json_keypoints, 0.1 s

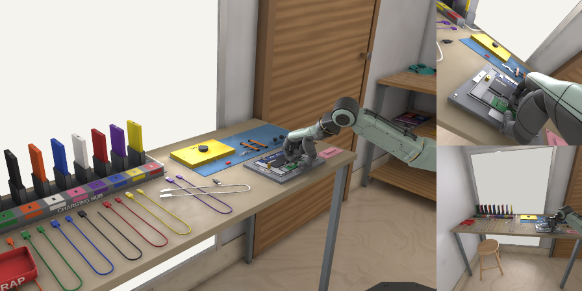R 484 -181 818, 5 -6 -100, 62 -78 8, 9, tips 22 36 129, 24 73 131, 8 55 76, -14 52 68. Base. Camera 767 991 1388, -2 -92 -39, -100 1 1
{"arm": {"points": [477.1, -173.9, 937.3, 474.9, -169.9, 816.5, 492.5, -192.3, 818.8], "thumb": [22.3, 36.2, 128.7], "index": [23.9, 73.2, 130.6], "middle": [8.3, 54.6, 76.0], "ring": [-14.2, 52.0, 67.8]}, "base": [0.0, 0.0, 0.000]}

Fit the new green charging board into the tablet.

{"arm": {"points": [477.2, -173.8, 935.6, 477.6, -173.1, 815.2, 489.9, -188.8, 816.8], "thumb": [22.6, 41.2, 126.3], "index": [24.9, 67.4, 128.1], "middle": [8.3, 53.7, 76.5], "ring": [-14.3, 52.1, 67.9]}}
